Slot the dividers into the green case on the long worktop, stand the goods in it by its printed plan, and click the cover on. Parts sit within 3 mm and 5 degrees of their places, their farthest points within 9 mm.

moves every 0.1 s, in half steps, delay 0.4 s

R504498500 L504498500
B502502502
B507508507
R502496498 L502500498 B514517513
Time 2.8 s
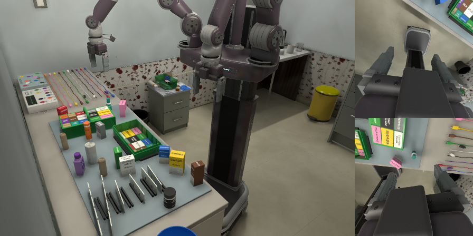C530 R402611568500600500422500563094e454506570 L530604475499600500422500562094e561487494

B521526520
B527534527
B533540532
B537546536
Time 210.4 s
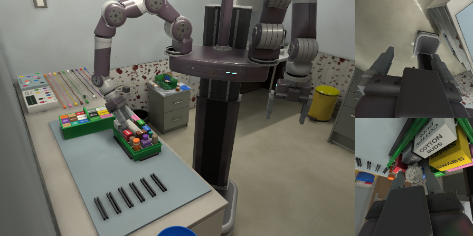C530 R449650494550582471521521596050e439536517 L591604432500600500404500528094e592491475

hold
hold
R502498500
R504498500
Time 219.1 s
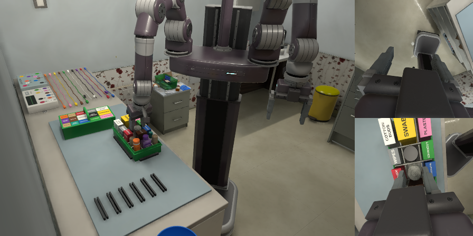C530 R458648490482594529584499555043e478528490 L592604432500600500404500528094e592490474

hold
hold
R504500504496500498460
R508500507494500494460
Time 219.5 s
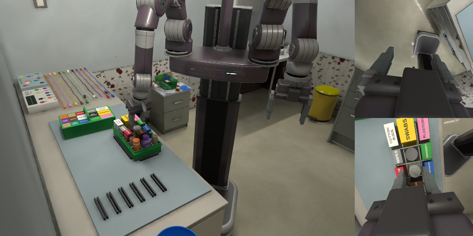C530 R458643490482594530584499555043e478522492 L592604432500600500404500528094e592491474

R510500507491500489475
R510500505487502483500
R512500505483502479500
R512502503483502479500
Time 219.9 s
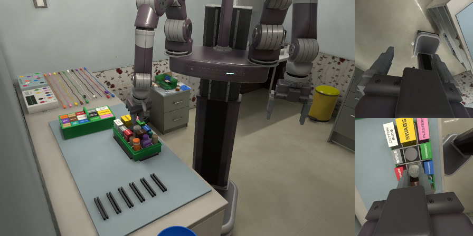C530 R459643490483594528584499555010e478522492 L592604432500600500404500528094e592490474

R512502503483502479500
R512500503483502481500
R512500505485500489500
R511500511486500497500
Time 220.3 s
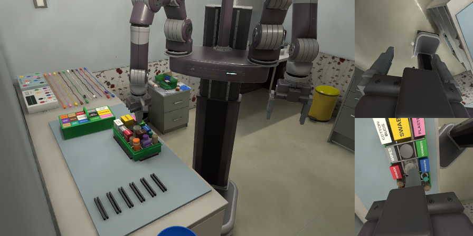C530 R461643491495598519584494554000e474519494 L592604432500600500404500528094e592490474

R515500517486500505500e496494504
R519500519487500509500e498496494 Le500502502
R523500520491500507500e501500492
R523502522496500504500e504502496
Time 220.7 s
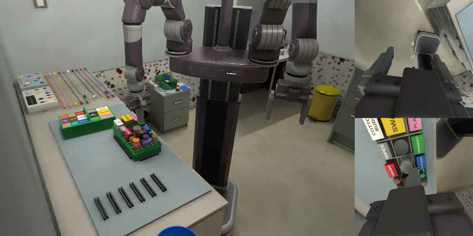C530 R463643491505600508584491554000e467517495 L591604432500600500404500528094e592491474

R515498513
R507500509
hold
hold
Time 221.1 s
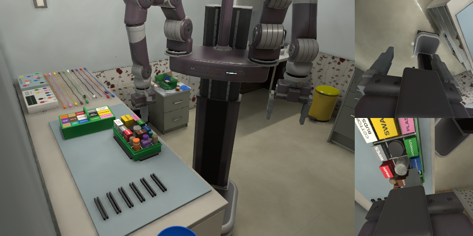C530 R467644495500600501584500554000e467516494 L592604432500600500404500528094e592491474

R502512502
R506526502
R506534502
R504536502
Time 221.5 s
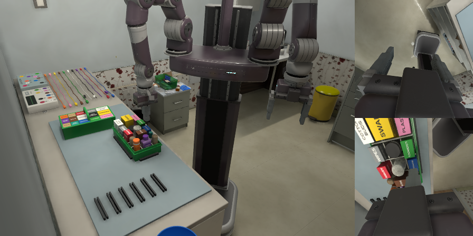C530 R468644496500600500584500554000e467516494 L592604432500600500404500528094e592490474

R502532504
R500524502498498500500
R500516502
R500510502
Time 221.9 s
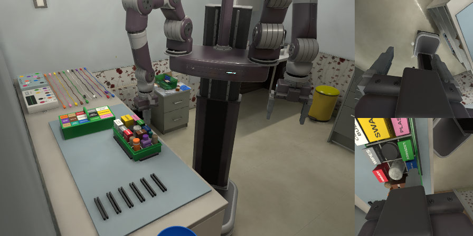C530 R469649496500600500584500554000e467521492 L592604432500600500404500528094e592490474

hold
hold
hold
hold
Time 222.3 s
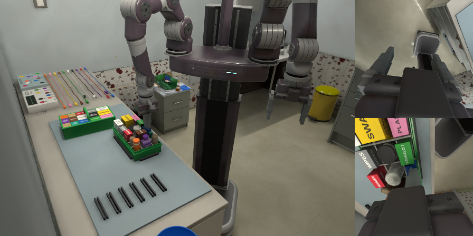C530 R469654497500600500583500555000e465527491 L591604432500600500404500528094e592490474

hold
R500500500
R498500500
hold
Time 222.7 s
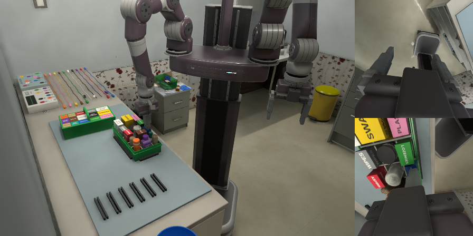C530 R469655497500600500583500555000e465527491 L592604432500600500404500528094e592491474

R498502500
R498502500
R498500500
R498498500
R500494500
R500486502
R500482502
